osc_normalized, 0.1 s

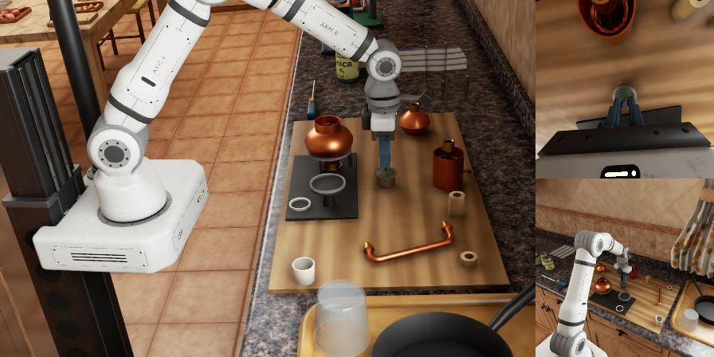R 600 126 77, 0 0 -100, 0 -100 0, 13. Camera 683 -1153 784, -23 84 -50, 97 20 -11

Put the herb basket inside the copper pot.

[0.000, 0.000, 0.034, 0.000, 0.000, 0.000, 0.86]
